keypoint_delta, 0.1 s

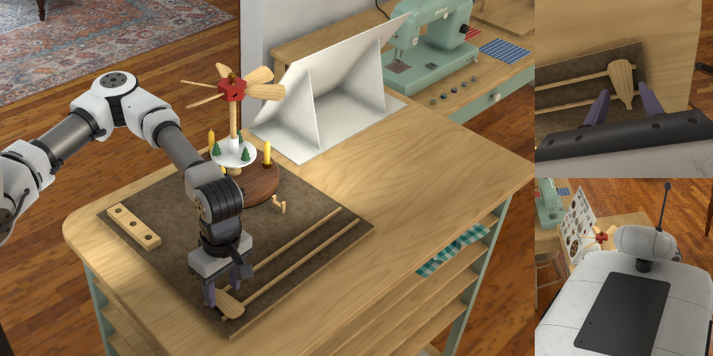R -66 898 749, 0 100 0, -72 0 -70, 49. Base. Camera 947, 1 64 77, 100 -2 0

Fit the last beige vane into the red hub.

R500517500 B500500500
